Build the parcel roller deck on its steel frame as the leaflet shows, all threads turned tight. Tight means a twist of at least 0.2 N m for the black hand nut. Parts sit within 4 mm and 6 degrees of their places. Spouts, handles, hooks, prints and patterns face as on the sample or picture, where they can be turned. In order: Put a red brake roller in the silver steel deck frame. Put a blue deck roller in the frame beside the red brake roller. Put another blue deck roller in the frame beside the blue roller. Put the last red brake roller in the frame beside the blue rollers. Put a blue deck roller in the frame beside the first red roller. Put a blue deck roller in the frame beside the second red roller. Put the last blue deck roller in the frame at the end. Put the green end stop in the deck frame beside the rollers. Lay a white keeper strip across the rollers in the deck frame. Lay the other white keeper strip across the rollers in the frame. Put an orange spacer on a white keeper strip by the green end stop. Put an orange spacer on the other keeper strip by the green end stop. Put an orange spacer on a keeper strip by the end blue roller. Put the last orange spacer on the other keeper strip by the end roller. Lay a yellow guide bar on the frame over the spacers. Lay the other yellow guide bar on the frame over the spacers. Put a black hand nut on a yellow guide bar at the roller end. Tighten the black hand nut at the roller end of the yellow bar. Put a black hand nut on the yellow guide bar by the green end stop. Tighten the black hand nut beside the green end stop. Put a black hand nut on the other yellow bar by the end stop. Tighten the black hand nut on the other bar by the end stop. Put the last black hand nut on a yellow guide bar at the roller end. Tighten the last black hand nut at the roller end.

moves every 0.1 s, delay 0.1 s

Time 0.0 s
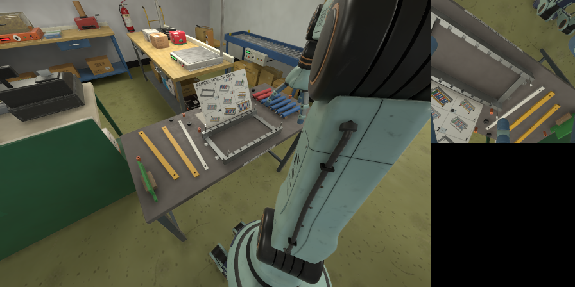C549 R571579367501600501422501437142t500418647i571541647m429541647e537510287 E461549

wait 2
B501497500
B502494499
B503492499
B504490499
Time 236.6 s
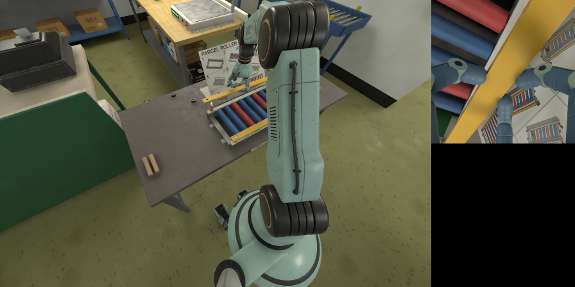C560 R534629412500600500451500587031t500473633i518512632m483512632e536536331 E469560

R503499501500499500500
hold
hold
Ri497496497m503496496
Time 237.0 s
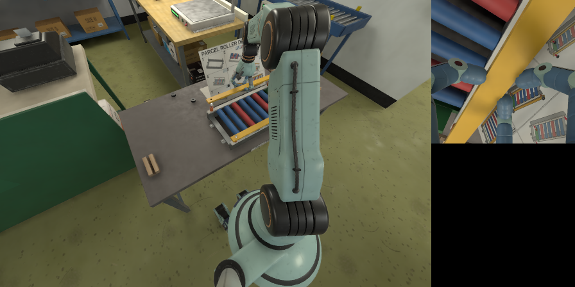C560 R536629413500600501449500586031t500473633i518512632m483512632e537537331 E469560

hold
hold
hold
hold
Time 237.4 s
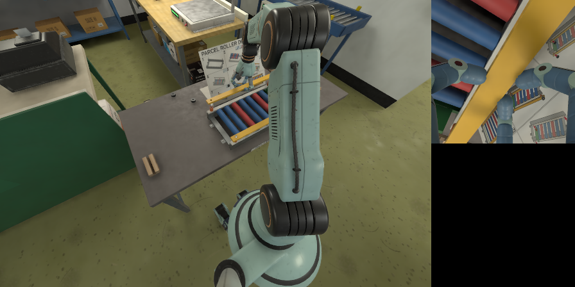C560 R536629413500600501449500586031t500473633i518512631m483512631e537537331 E469560

R500506500i497496498m502496498
R500513500
R500513500
R500508500
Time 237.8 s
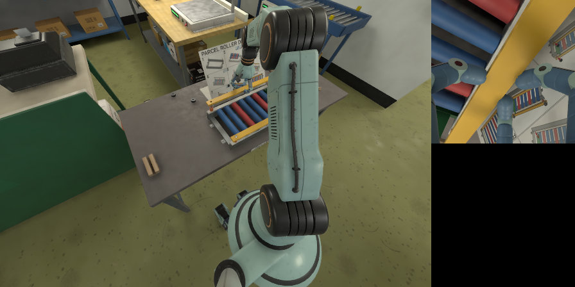C560 R536634413500600501449500586031t500473633i517513631m483512631e537538332 E469560

hold
R500501500
hold
hold
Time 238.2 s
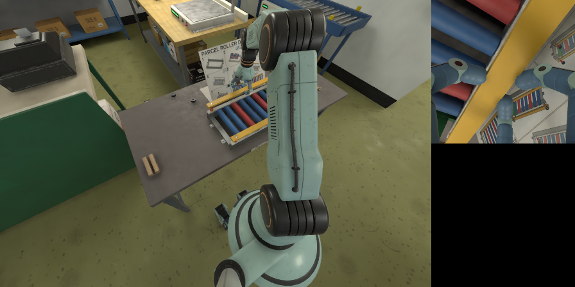C560 R536634413500600501449500586030t500473633i517513631m483512631e537539333 E469560

R500498500500499500500
R499497501
R499499501499500501500
R500502500
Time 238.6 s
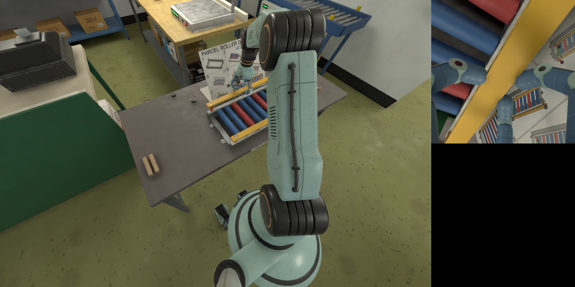C560 R536634413500600500449500586030t500473633i517513631m483512631e537539333 E469560

hold
Ri498495498m501496499
R500499500
hold
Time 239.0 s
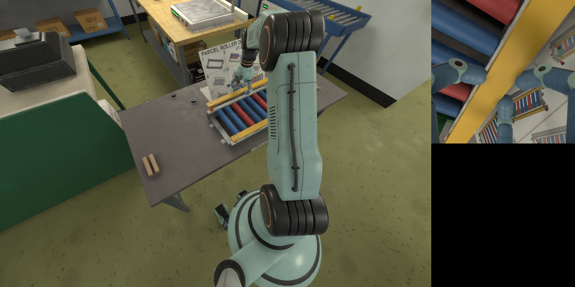C560 R536634413499600500449500586030t500473633i517512631m483512631e537539333 E469560

hold
R500502500
R500504499
R500506499
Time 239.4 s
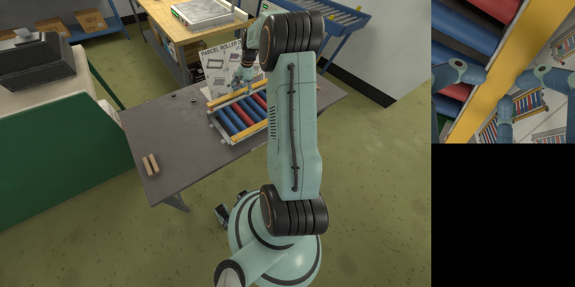C560 R536636413499600500449500586030t500473633i517512631m483512631e537540333 E469560

R500505500
R500503500
hold
hold
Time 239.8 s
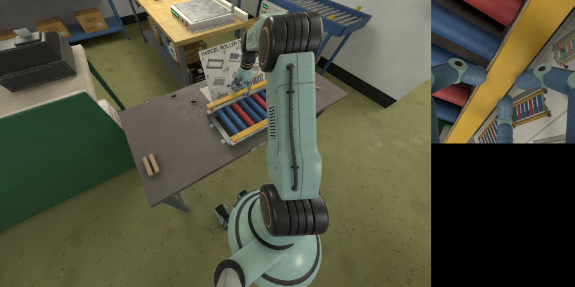C560 R536637413499600500449500586030t500473633i517512631m483512632e537540334 E469560

hold
R500501500
R500504500501500499500t500505497i498496498m501497499
Rt500502499i499499499m500499499
Rt500499500i501501500m499501500
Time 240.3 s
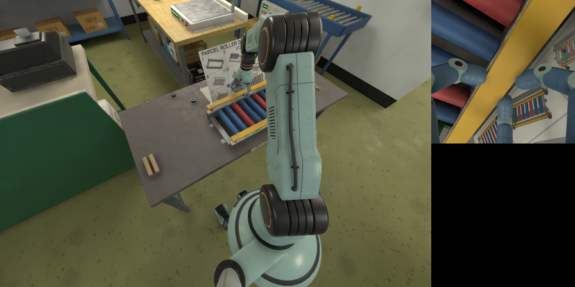C560 R536638413500600501449500586031t500473633i517513631m483513632e537540334 E469560

Rt500497500i503502500m497502500
Rt500495500i505502500m495502500
Rt500494500i508503500m492503500
Rt500498500i507502501m493502501
